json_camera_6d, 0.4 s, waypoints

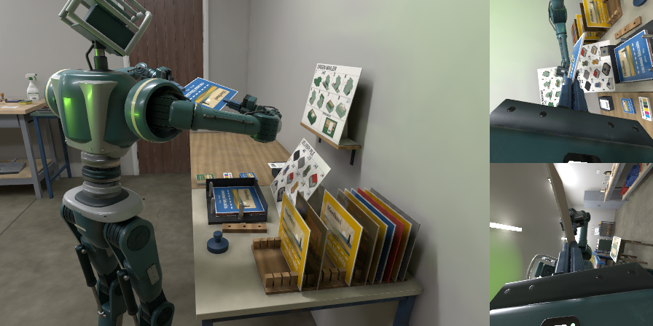R -78 -255 1274, -93 -36 13, -21 77 61, 2. L -263 -303 1270, 85 45 -27, -21 77 61, 3. Base. Camera 651, 4 -94 -34
{"right": {"position": [-0.078, -0.255, 1.274], "rotation": [0.315, -0.534, 0.785, -0.212, 0.766, 0.606], "gripper": 0.002}, "left": {"position": [-0.263, -0.303, 1.270], "rotation": [-0.477, 0.462, -0.748, -0.212, 0.765, 0.608], "gripper": 0.003}, "base": [0.000, 0.000, 0.000]}

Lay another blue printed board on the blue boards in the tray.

{"right": {"position": [-0.077, -0.255, 1.274], "rotation": [0.315, -0.534, 0.785, -0.213, 0.766, 0.607], "gripper": 0.024}, "left": {"position": [-0.263, -0.303, 1.270], "rotation": [-0.474, 0.464, -0.748, -0.212, 0.765, 0.608], "gripper": 0.000}, "base": [0.000, 0.000, 0.000]}
